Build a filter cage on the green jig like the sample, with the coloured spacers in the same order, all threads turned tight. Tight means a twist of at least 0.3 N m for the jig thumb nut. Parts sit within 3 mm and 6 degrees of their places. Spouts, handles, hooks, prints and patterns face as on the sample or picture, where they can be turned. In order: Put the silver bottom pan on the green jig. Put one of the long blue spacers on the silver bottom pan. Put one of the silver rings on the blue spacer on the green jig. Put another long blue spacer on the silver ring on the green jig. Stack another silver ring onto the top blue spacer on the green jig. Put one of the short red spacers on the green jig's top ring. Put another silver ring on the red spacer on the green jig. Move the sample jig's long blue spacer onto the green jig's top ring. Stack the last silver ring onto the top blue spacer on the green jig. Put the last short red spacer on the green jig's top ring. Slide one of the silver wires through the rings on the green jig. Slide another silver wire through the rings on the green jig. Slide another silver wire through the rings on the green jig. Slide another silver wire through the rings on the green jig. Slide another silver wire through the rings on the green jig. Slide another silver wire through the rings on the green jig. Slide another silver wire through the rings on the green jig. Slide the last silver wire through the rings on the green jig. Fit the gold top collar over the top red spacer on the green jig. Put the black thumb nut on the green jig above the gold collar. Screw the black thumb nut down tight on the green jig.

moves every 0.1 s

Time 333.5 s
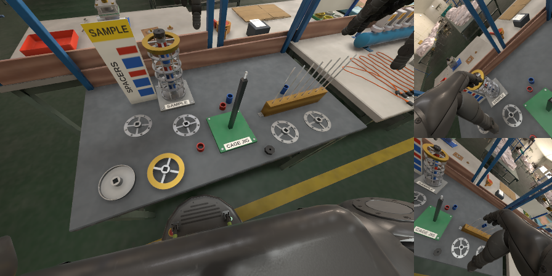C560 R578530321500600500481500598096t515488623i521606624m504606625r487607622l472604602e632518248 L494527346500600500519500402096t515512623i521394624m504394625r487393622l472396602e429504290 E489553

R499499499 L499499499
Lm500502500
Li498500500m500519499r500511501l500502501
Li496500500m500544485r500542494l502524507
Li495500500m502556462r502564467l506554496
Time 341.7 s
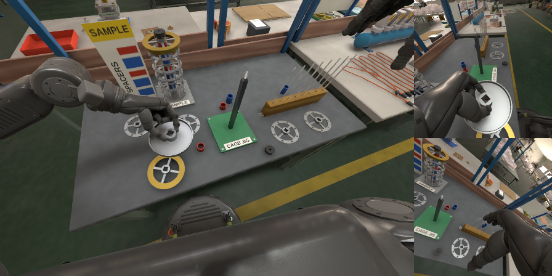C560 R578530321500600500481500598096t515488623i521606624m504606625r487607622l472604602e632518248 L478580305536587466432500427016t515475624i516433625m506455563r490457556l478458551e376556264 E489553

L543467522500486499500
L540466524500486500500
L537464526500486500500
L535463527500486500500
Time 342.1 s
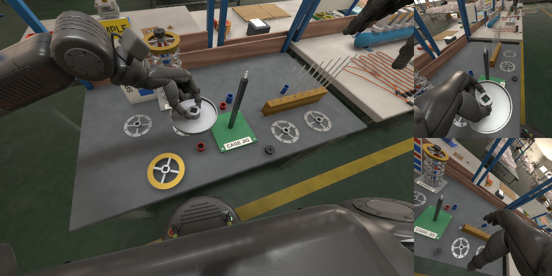C560 R578530321500600500481500598096t515488623i521606624m504606625r487607622l472604602e632518248 L494566315542587473447499415016t515475624i516433625m506455563r490457556l478458551e387546279 E489553

L535462527500487499500
L535461527501487499500
L535462527501487500500e538467522
L535464527501487500500e541466519
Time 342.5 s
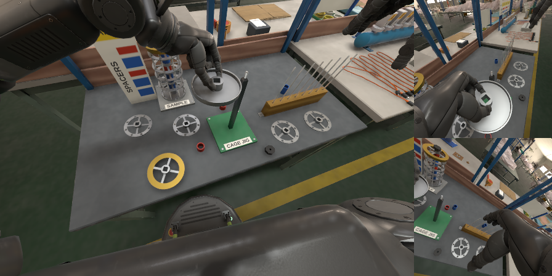C560 R578530321500600500481500598096t515488623i521606624m504606625r487607622l472604602e632518248 L507554325546587480460500408016t515475624i516433625m506455563r490457556l478458551e402535290 E489553

L535468527500486500500e542468516
L534479525500485499500
L533492524500484500500
L529504521501485500500
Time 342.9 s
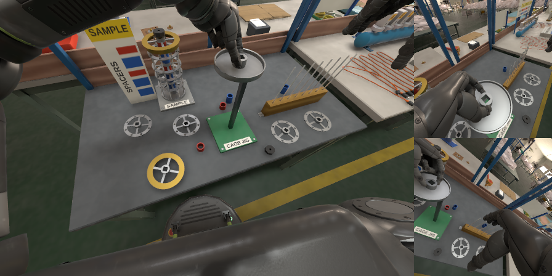C560 R578530321500600500481500598096t515488623i521606624m504606625r487607622l472604602e632518248 L523546337549587490481499402016t515475624i516433625m506455563r490457556l478458551e418525296 E489553

L524512517501487500500
L517515511501490499500
L509511506500493499500
L504506502
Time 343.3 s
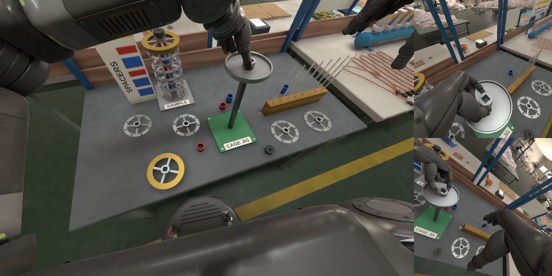C560 R578530321500600500481500598096t515488623i521606624m504606625r487607622l472604602e631518248 L529551341550586496494499400016t515475624i516433625m506455563r490457556l478458551e427524298 E489553

hold
hold
L499498499501500500500
hold
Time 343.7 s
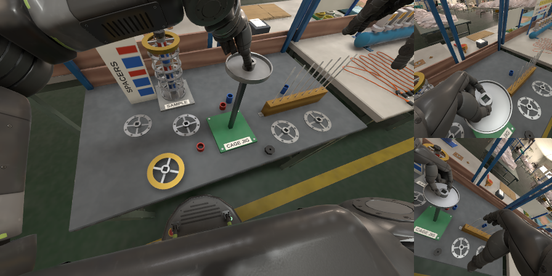C560 R578530321500600500481500598096t515488623i521606624m504606625r487607622l472604602e632518248 L529551342550587497494500400016t515475624i516433625m506455563r490457556l478458551e427525299 E489553

hold
Lt503480494
hold
L498498498
hold
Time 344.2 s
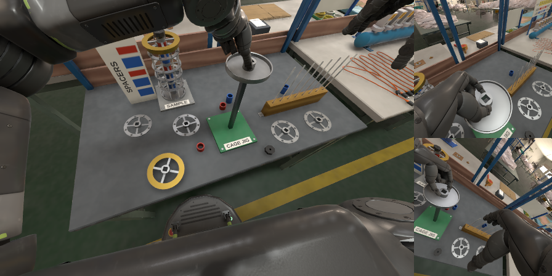C560 R578530321500600500481500598096t515488623i521606624m504606625r487607622l472604602e631518248 L529551342550587497494500400015t515474624i516433625m506455563r490457556l478458551e427525298 E489553

L498498498
hold
hold
hold
L499502498
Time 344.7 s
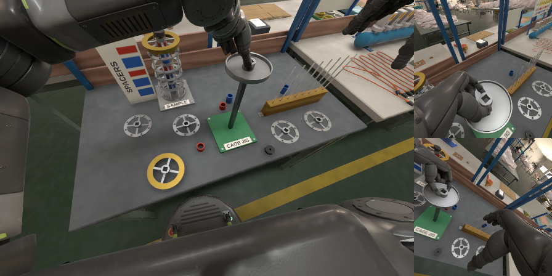C560 R578530321500600500481500598096t515488623i521606624m504606625r487607622l472604602e631518248 L529551341550587497494500400015t515474624i516433625m506455563r490457556l478458551e427525298 E489553

L499506498
L498512498500501500500
L498515498e498506501
L498515498e499505501
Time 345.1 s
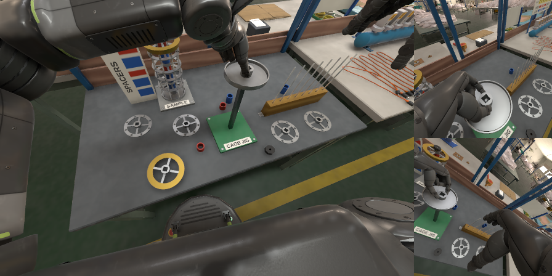C560 R578530321500600500481500598096t515488623i521606624m504606625r487607622l472604602e632518248 L529557341550587497493500400015t515474624i516433625m506455563r490457556l478458551e426527299 E489553

L499514498
L499516498
L499519499
L499532499
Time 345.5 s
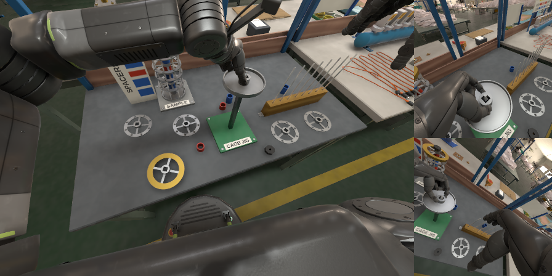C560 R578530321500600500481500598096t515488623i521606624m504606625r487607622l472604602e632518248 L529564341550587497493500400015t516474624i516433625m506455563r490457556l478458551e425530299 E489553

L499543499e500524504
L499550498e501527504
L499551498e501528503
L499552498e501530502
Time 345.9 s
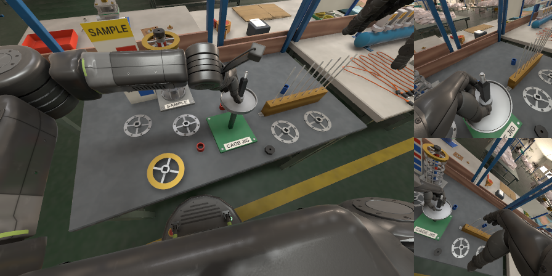C560 R578530321500600500481500598096t515488623i521606624m504606625r487607622l472604602e632518248 L529581341550587497493500400015t516474624i516432625m506455563r490457556l478458551e425540301 E489553

L499553498t502482495e502532501
L499553499e503533500
L499553499e504534499
L499553498e504535498
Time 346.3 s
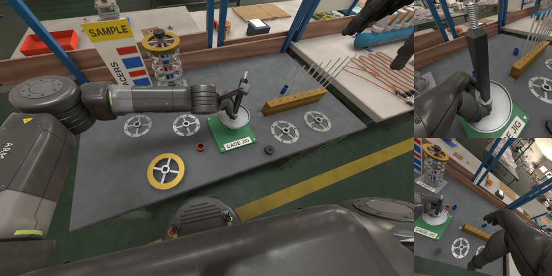C560 R578530321500600500481500598096t515488623i521606624m504606625r487607622l472604602e632518248 L529606341550587497493500400015t516474624i516432625m506455563r490457556l478458551e425553301 E489553

L499551498e505534496
L499544498e505529496
L499534498e505523496
L499521499e503515498
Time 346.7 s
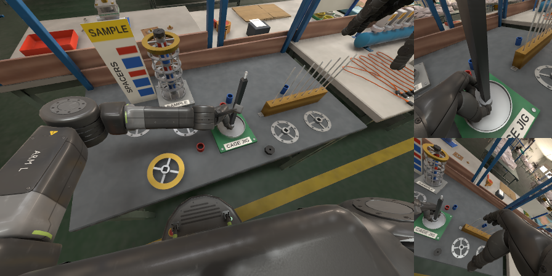C560 R578530321500600500481500598096t515488623i521606624m504606625r487607622l472604602e632518248 L529621341550587497493500400015t516473624i516432625m506455563r490457556l478458551e427565299 E489553

L499510499e503508499
L499503499e502503500
Le501500500
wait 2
Lt501491498i501510498
L499498499t500499500i500500501
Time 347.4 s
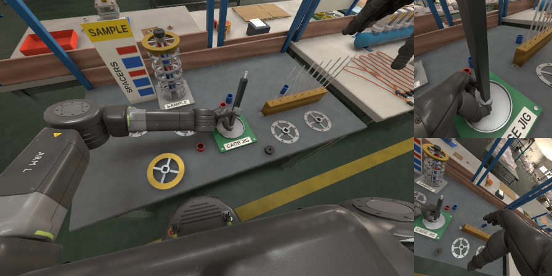C560 R578530321500600500481500598096t515488623i521606624m504606625r487607622l472604602e631518248 L529624341550587497493500400015t516474624i516432625m506455563r490457556l478458551e427567299 E489553

L499497499t500501500i500499500
Lt500502500i500499500
L500497499t500502500i500499499
R499499499 Lt500503500i500498500
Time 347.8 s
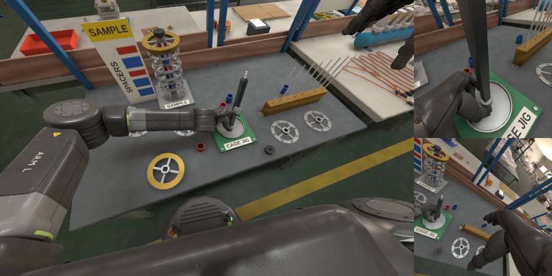C560 R578530321500600500481500598096t515488623i521606624m504606625r487607622l472604602e632518248 L529624341550587497493500400019t515476624i516429626m506455563r490457556l478458551e427567299 E489553

R497503500500499501500 L500497499t500507500i500493500m500501504r500502504l500501503
R495510500499498502500 L499496499m500502507r500501503
R492521502498496504500 L497492500i500496500m500502508r500502507l501502506
R490530504497494506500 L495488500m500500506r500501504
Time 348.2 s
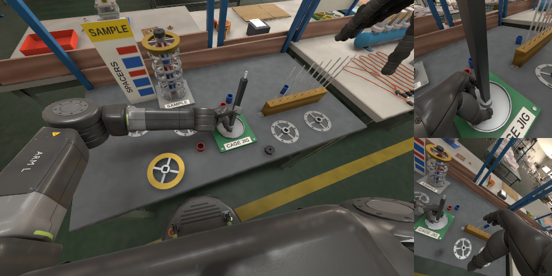C560 R577534322497600498479501598096t515488623i521606624m504606625r487607622l472604602e633522250 L529622341550587497493500400027t515482624i516423626m506457569r490458560l478460554e427566299 E489553

R488538505497492507500 L490485501m500499504r500500504l500500503
R486541505497491508500e504578541 L485484501m500499503r500500502l500500502
R484544505497490509500e492594550 L480486501r500500502
R484547506496490509500e483592541 L478487501
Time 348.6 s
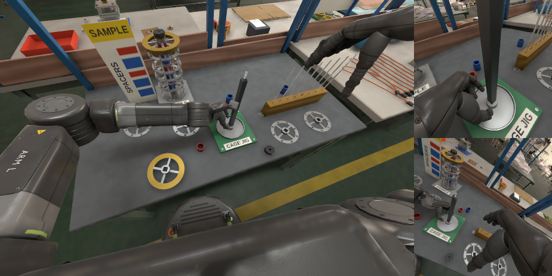C560 R571550324486599493467502594096t515488623i521606624m504606625r487607622l472604602e634549264 L524617341550587497493500400028t515483624i516423626m506456574r490459564l478460558e422562299 E489553

R484550506495489509500e480579522 L480491500i499500500r500500502l501500501
R484550505495489510500 L485492500r500501501
R484550504496490510500 L492495499r500501501
R484550505496490510500 Lr500501501
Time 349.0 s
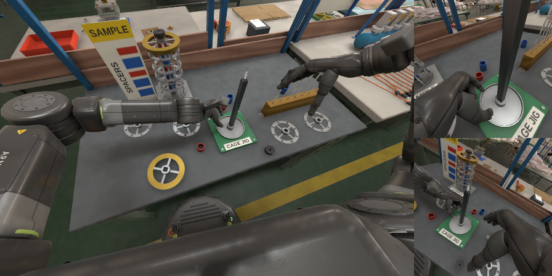C560 R565570326475595484454502589096t515488623i521606624m504606625r487607622l472604602e626577270 L518614342550587497493500400028t515483624i515423626m506456574r490459565l479461559e417560297 E489553

R485546506496490509500 L499499499
R486541505497491508500
R490530504498494506500
R493520501499496504500
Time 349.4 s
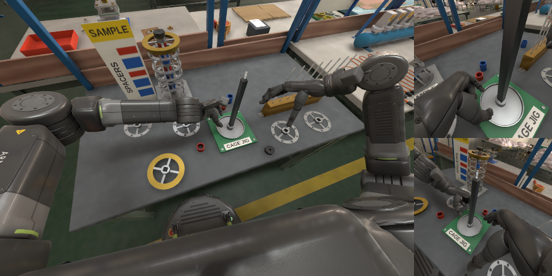C560 R560587328467591476443500582096t515488623i521606624m504606625r487607622l472604602e620590266 L518614342550587497493500400028t515483624i515423626m506456574r490460566l479461559e416560297 E489553

R496510500
R498503499500499500500
hold
R499498499
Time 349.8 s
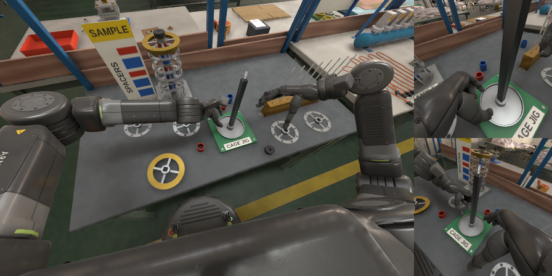C560 R559590328466591475442500581096t515488623i521606624m504606625r487607622l472604602e619592266 L518614342550587497493500400028t515483624i515423626m506456574r490460566l479461559e416560297 E489553

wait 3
R499498499
R499497498
hold
R499498499
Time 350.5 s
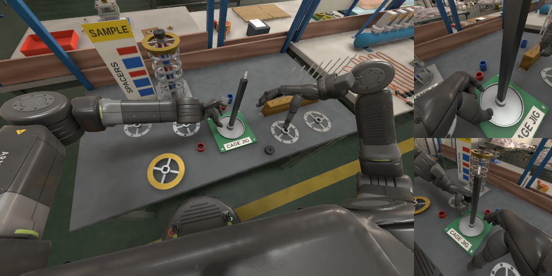C560 R559589328466591475442500581096t515488623i521606624m504606625r487607622l472604602e619592266 L518614342550587497493500400028t515483624i515423626m506456574r490460566l479461559e416560297 E489553

hold
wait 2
Ri499500500m500491500r500498500
Ri497500500m500470494r500475500l501490505
Ri495500500m501447474r501445484l504460505
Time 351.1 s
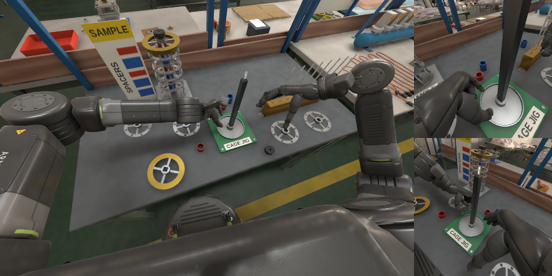C560 R559589328466591475442500581096t515488623i520606624m504595625r487601622l472603603e619592266 L518614342550587497493500400028t515483624i515423626m506456574r490460566l479461559e416560297 E489553

Ri495500500m502448453r502440459l507438484
Rm502468456r503460446l506447457
Rm501490474r501486460l503474455
Rr501498482l500496472
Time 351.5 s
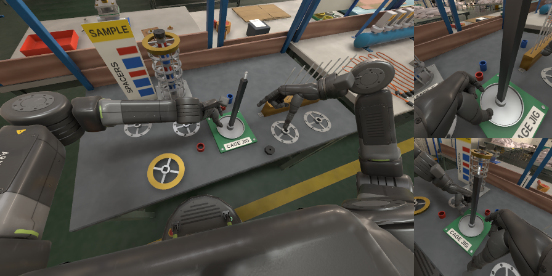C560 R559589328466591475442500581072t515488623i515605624m506544577r490540571l479538570e619592266 L518614342550587497493500400028t515483624i515423626m506456574r490460566l479461559e416560297 E489553

Rm500500498r500500495l500500493
Rt500502501i500492502l501501496
R497498503500502500500t500508502i500486502 L495497498
R494496510500505501500t500512501i500484501 L489495497
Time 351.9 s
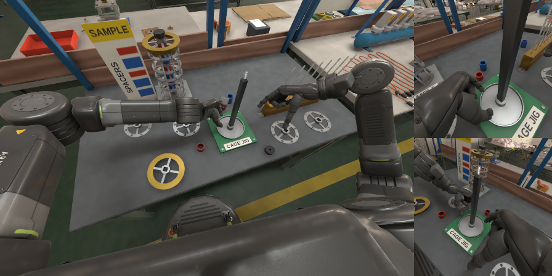C560 R558589329466591475442500582066t515490624i515598625m506544575r490540566l479539560e619592266 L517614341550587497493500400028t515483624i515423626m506456574r490460566l479461559e416560297 E489553

R489493521500509501500t500514501i500488500l500500499 L478492496e481491494
R485492530500513502500t500510500i500490500 L469489494e473488490
R481490539500517502500i500495500 L460486492e465485484
R479488545500520502500t500503498i500496500 L455484490e461484479
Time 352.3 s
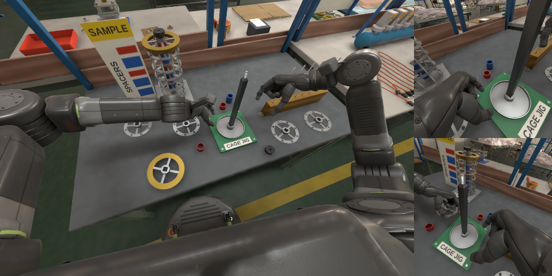C560 R553587340460590481456500590044t515504625i515584626m506544575r490540566l479539560e617590274 L507610340550587497493500400028t515483624i515423626m506456574r490460566l479461559e406555293 E489553

R478489547500521502500t500507499 L453483490e459483475
R478493547500520503500t500504500i500494500m500500499 L453484490e462484473
R479502544500518503500t501518499i502480497m500500497r500501498l500500498 L458485491e467485474
R481513541500516502500t500503500i500501500m501500500r500501500l501500500 L463486492e473486476
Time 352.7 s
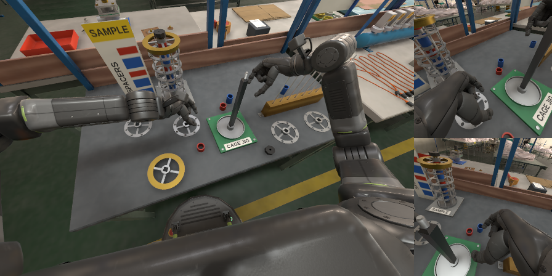C560 R545585359453588491481500598034t515511624i516576625m506544574r490540566l479539559e608589287 L489605336550586497493500400028t515483624i515423626m506456574r490460566l479461559e391550283 E489553

R483528537500513501500i499506500m500500501r500500501 L474490494e479490481
R484538534500511501500l500500501 L483493496e488493488
R484545532500510501500 L492497497
R485547530500509501500i500501500 L497498498
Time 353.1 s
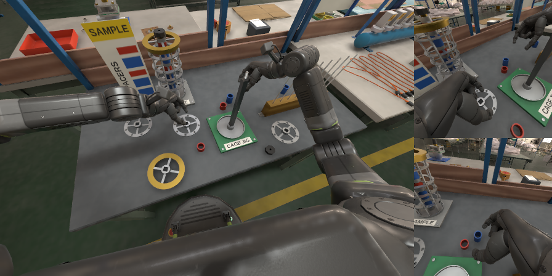C560 R539597373451587498496500600035t515512624i515581625m506544574r490540566l479539560e599595292 L481602335550587497493500400028t515483624i515423626m506456574r490460566l479461559e385546277 E489553

R486543528501508501500
R488538524501507501500
R491528517500506500500
R495518510500504500500
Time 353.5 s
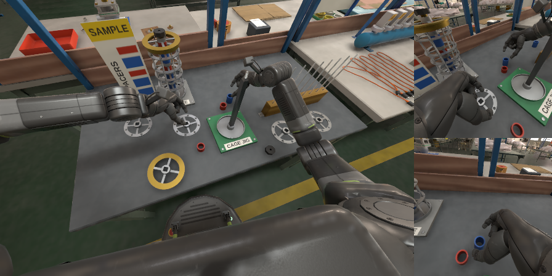C560 R534612383450587502506500600036t515512624i515582625m506544574r490540566l478539560e591600293 L481601334550587497493500400028t515483624i515423626m506456574r490460566l479461559e385546277 E489553

R498508504
hold
R500500499
hold
hold
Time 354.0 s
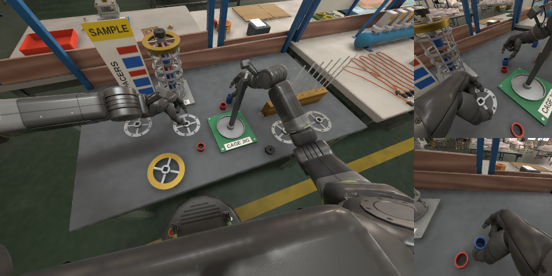C560 R533615385450587503507500600036t515512624i515582625m506544574r490540566l478539560e590601293 L481601334550587497493500400028t515483624i515423626m506456574r490460566l479461559e385546277 E489553

hold
hold
R501499499 L501499500
hold
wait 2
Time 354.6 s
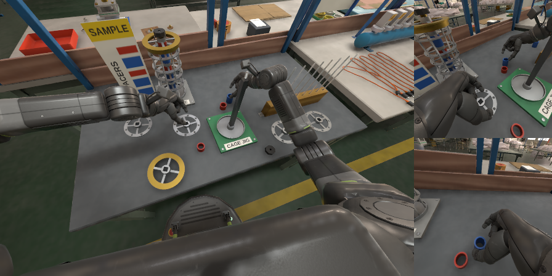C560 R534615385450587503507500600036t515512624i515582625m506544574r490540566l478539560e590601292 L482602335550587497493500400028t515483624i515423626m506456574r490460566l479461559e386546277 E489553

R500504499t500503500i500497500
R500510499t500505500i500495500
R500514499t500505500i500495500
R500514499t500504500i500495500
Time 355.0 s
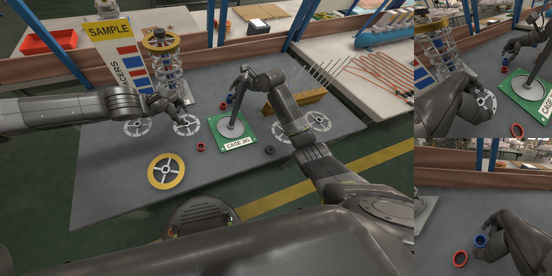C560 R534619385450587503507500600029t515516624i515577625m506544574r490540566l478539560e590602291 L482602335550587497493500400028t515483624i515423626m506456574r490460566l479461559e386546277 E489553

R500512499t500504500i500495500
R500510499i500495500
R499506499t500504500i500495500
R499502499t500504500i500495500
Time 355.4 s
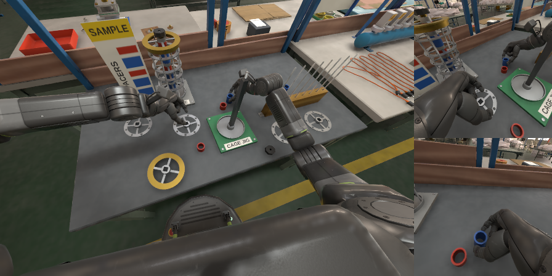C560 R534623385450587503507500600023t515520624i515572625m506544574r490540566l478539560e589603290 L482602335550587497493500400028t515483624i515423626m506456574r490460566l479461559e386546277 E489553

Rt500504500i500495500
R500499499t500504500i500495500
Rt500504500i500495500
Rt499500500i500499500
Rt500504499i501496499m500500498r500500498l501500499
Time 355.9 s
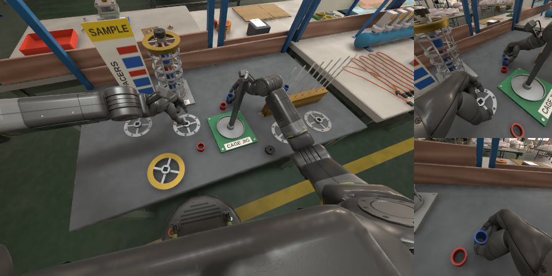C560 R534623385450587504507500600018t516523625i515568626m506544574r490540566l478539560e589603290 L482602335550587497493500400028t515483624i515423626m506456574r490460566l479461559e386546277 E489553

Ri500496499m500500497r500500497l501500497
Rt500506499i500494499m500500497
Ri500495499m500500497r500500497
Rm500500497l500501498
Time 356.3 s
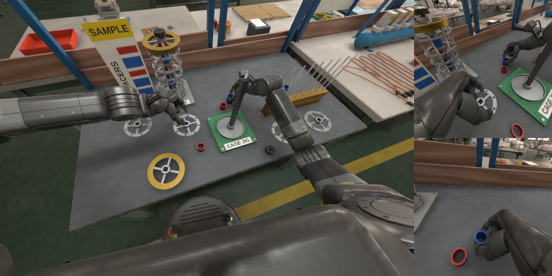C560 R534623385450587503507500600017t515523624i515567626m506544571r490540563l479539557e589603290 L482602335550587497493500400028t515483624i515423626m506456574r490460566l479461559e386546277 E489553

R500497500r500501498
R500493500
R500486499
R500478498
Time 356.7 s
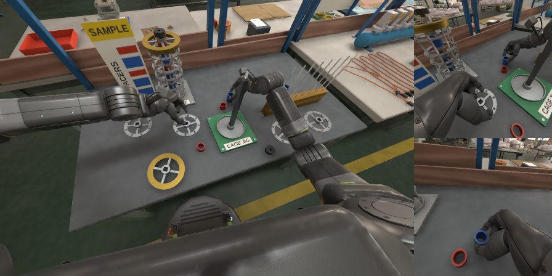C560 R534620385450587504507500600017t515523624i515567626m506544569r490541561l479540555e590603291 L482602335550587497493500400028t515483624i515423626m506456574r490460566l479461559e386546277 E489553

R500469493500498500500
R501462488500495500500
R503456480500491500500
R504454472500487500500
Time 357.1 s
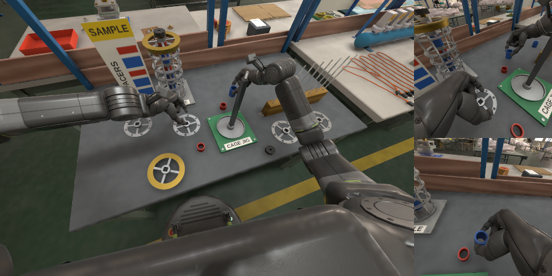C560 R534606379450587500499500600017t515523624i515567626m506544569r490541561l479540555e593599293 L482602335550587497493500400028t515483624i515423626m506456574r490460566l479461559e386546277 E489553

R504452466500485500500
R504451463500483500500
R504451462500483500500
R504451463500483500500 L499500499
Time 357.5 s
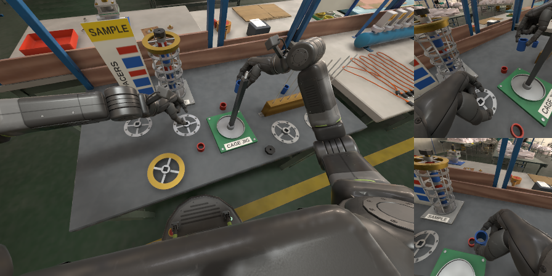C560 R536587365451587490478499598017t515523624i515567626m506544569r490541561l479540555e600592293 L482602335550587497493500400028t515483624i515423626m506456574r490460566l479461559e386546277 E489553

R502450469500486500500
R498450477499489500500
R494449485499492500500
R491448492499494500500
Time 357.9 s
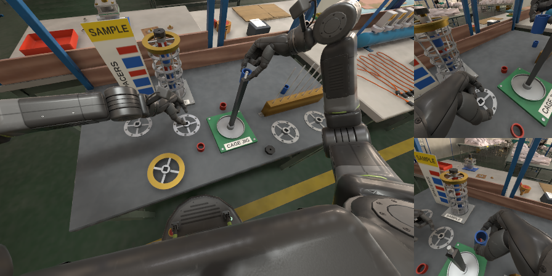C560 R535568357454587483465500594017t515523624i515567626m506544569r490541561l479540555e602584299 L481602335550587497493500400028t515483624i515423626m506456574r490460566l479461559e385546277 E489553

R489447492500491500500
R489445486500486500500e489464525
R491451480500483501500e495464518
R493461476500482501500e503467510
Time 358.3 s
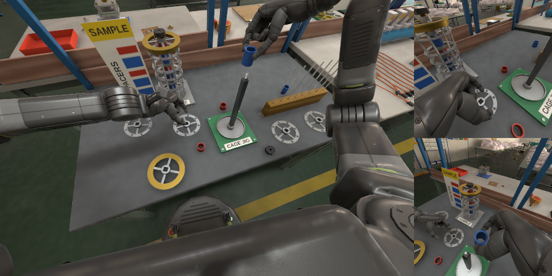C560 R532548351457587474448500585017t515524624i515567626m506544569r490541561l479540555e598570308 L481602335550587497493500400028t515483624i515423626m506456574r490460566l479461559e386546277 E489553

R495478475500484500500e507479502
R497493476500488500500
R498503481500492500500
R499508488 L500499499
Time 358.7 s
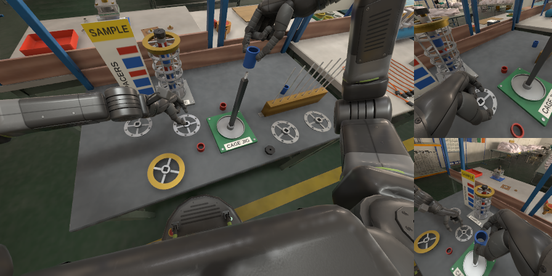C560 R531546343462587468436500577017t515524624i515567626m506544569r490541561l479540555e600566308 L481602335550587497493500400028t515483624i515423626m506456574r490460566l479461559e385546277 E489553

R499506494500498500500
Rt501505499m500500499r500500499
hold
hold
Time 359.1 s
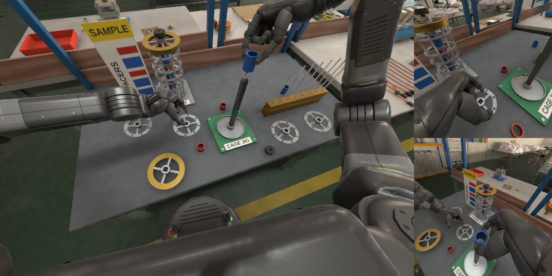C560 R531548342462587468435500576017t515524624i515567626m506544568r490541561l479540555e601567307 L481602335550587497493500400028t515483624i515423626m506456574r490460566l479461559e386546277 E489553

hold
R499502498t501507499i500493498
R499506497t501511498i501489497m500500499r500501499l500500499
R499512497499500500500t502514497i502487496m500500497r500501498l500501498
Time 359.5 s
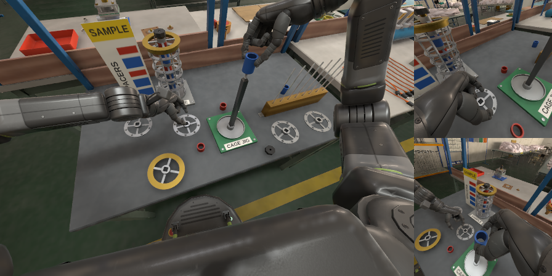C560 R531549341462587468435500576016t516524624i515567625m506544568r490541560l479540555e601568306 L482602335550587497493500400028t515483624i515423626m506456574r490460566l479461559e386546277 E489553

R500515498t501514497i502487497r500500497
R500516498m500500497r499501497l500501498
R500514498m500501498l500501498
R499513499
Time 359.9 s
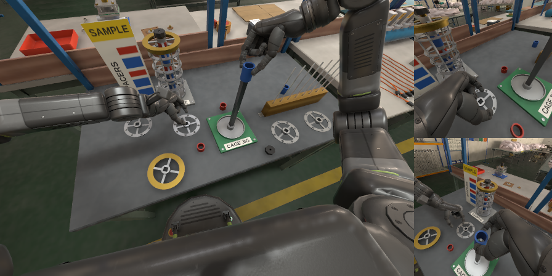C560 R531556341462586467435501576016t516524624i515566625m506544564r490542557l478542552e603572304 L481602335550587497493500400028t515483624i515423626m506456574r490460566l479461559e386546277 E489553

R499516499m500501499r500501498
R499525499
R500536499
R500545499
